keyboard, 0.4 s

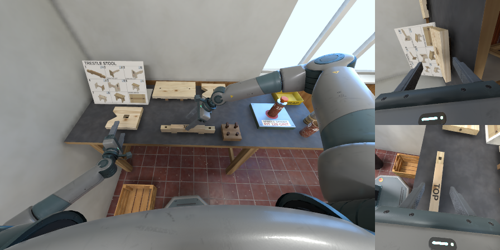R 3 603 453, -57 82 1, 3 0 100, 75. L -410 630 423, -17 21 96, -1 98 -21, 90. Base. Head -4 54. Camera 701, 0 81 59, 100 0 0

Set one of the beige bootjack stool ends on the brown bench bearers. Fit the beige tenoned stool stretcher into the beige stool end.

R> r1 L> w1
